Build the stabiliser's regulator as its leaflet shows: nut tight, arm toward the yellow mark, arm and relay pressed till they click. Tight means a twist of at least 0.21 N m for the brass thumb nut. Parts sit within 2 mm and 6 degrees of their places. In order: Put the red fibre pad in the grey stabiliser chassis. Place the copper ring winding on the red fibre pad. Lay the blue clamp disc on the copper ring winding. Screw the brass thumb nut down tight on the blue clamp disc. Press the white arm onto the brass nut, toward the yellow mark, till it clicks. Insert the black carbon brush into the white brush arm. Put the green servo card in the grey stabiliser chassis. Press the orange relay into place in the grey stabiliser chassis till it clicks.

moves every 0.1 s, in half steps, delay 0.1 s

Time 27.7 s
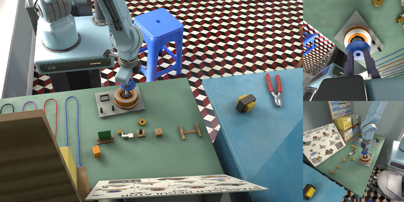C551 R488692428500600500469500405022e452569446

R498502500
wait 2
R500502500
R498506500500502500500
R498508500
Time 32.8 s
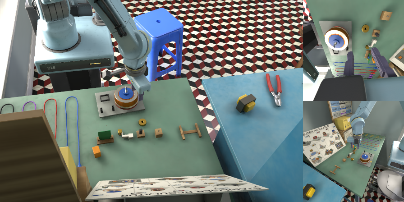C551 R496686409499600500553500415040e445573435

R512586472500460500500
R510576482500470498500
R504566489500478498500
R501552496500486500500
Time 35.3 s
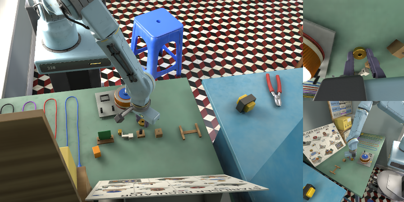C551 R501717402500600500578500438028e458598416

R500496502
R500488502
R498468502498496500500
R495442505498490500500
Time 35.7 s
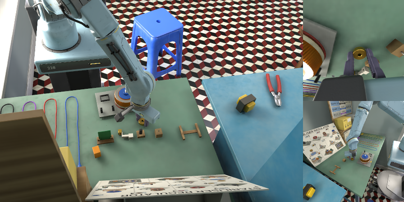C551 R500714402500600500579500439028e457596417

R486422516500478500500
R474412532502468500500
R463422550502458500500
R451438564500450502500
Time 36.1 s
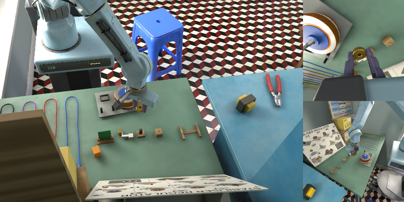C551 R496699407500600500589499454028e449586422

R447462566500448502500
R453482564500450500500
R461498550502454500500
R473508536502462502500
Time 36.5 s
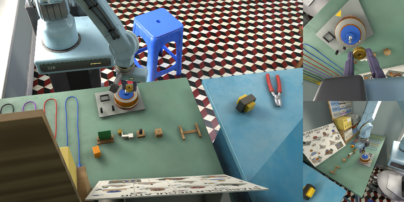C551 R485691422500600500600500496028e438574430

R485510520500476502500
R496506511500490500500
R498502502
hold
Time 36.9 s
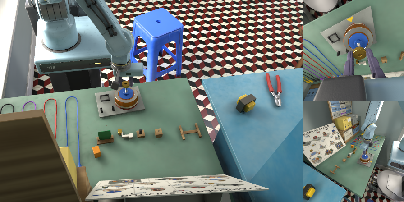C551 R483693425500600500600500507028e438573431

R500500500500500500500
R502502500
R502506498
R502508498
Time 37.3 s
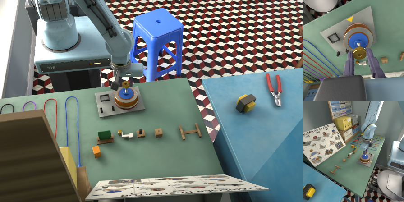C551 R483694425500600500600500507028e439574430

R502510498
R500512500
R500512500
R500510500
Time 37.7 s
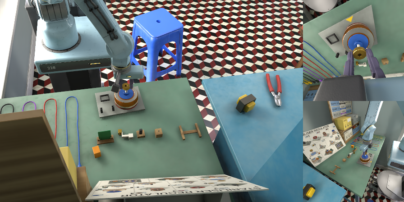C551 R483696424500600500600500507028e440575429

R500510500
R500510500
R500512500
R500512500
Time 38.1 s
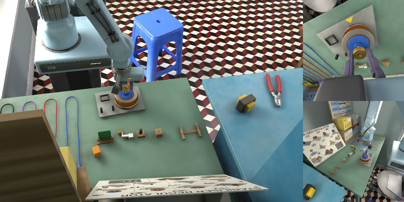C551 R483698424500600500600500507028e442577428

R500512500
R500510500
R500508500
hold
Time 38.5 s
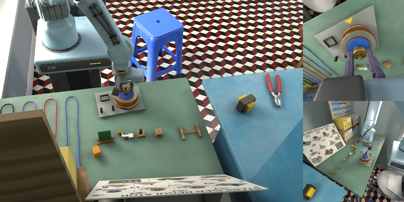C551 R483700425500600500600500507028e444578428

hold
R500500500
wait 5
R498500502500528500500
R499500506502560500500
R501502510502588500500
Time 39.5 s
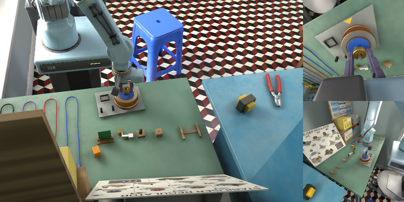C551 R483700425500600500600500492028e445577429

R504502512500606500500
R508500511500614500500
R510500511500614500500
R511500508500612500500
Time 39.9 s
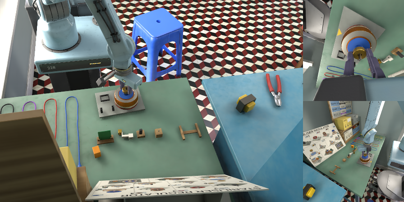C551 R484700427500600500571500430028e450575435

R513500504502612500500
R514500502500614500500
R516500498500616500500
R516500496500614498500
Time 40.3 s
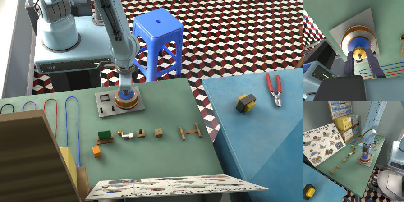C551 R487700429500600500481500402028e459574444

R513500492500612500500
R511500490500612500500
R510500486500612498500
R506500485500614498500
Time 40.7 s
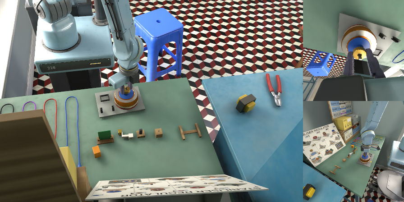C551 R490700427500600500413500451028e465575449

R504500483500614500500
R500500484500614500500
R498500484500614498500
R494500485500614498500
